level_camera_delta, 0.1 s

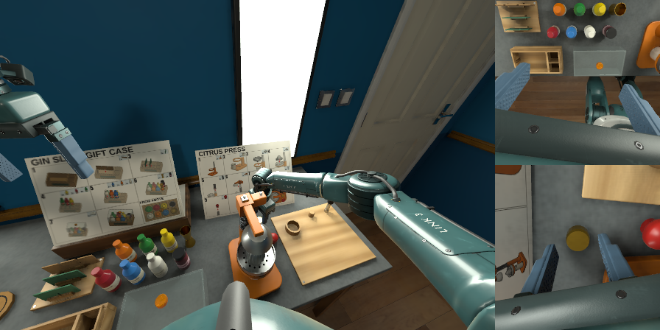R 52 586 421, 0 100 0, 57 1 -82, 50. L -338 176 215, 0 100 1, 100 0 6, 110. Base. Camera 619, 0 60 80, 100 0 0

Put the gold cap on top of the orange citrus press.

R500521499500500500500 L500500500 B500500500
